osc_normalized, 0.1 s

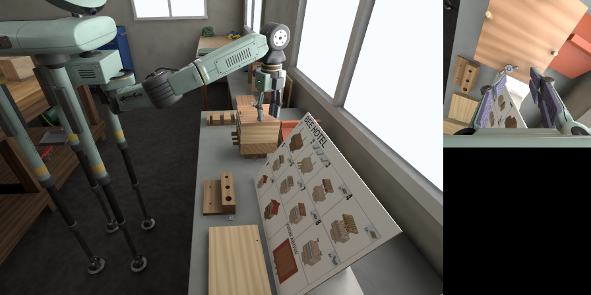R 790 -209 216, 1 0 -100, 90 44 1, 49. Base. Camera 598 -927 568, 3 83 -56, 100 -5 -2

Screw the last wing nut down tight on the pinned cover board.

[-0.023, 0.069, 0.003, 0.002, 0.002, 0.118, 0.18, 0.000, 0.000, 0.000]
